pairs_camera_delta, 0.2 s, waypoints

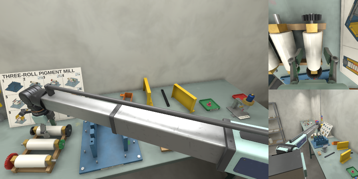R -437 209 733, -1 82 58, -2 -58 82, 66. Base. Camera 648, 1 -81 -58

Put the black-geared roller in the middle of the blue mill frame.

position x=+0 y=+4 z=+3 | base forward=+0 left=+0 turn_left=+0.0
